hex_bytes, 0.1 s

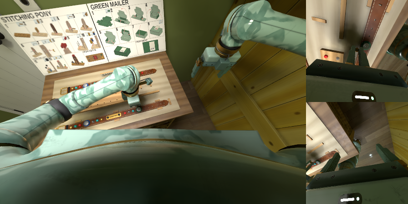R 242 370 298, 0 100 -1, 100 0 -1, 110. L -92 496 217, -1 100 0, 27 0 -96, 12. Base. Camera 1398, 0 91 40, 100 0 0

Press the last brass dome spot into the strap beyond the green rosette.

80080080080080080000089686E80E800800800FFF800800800
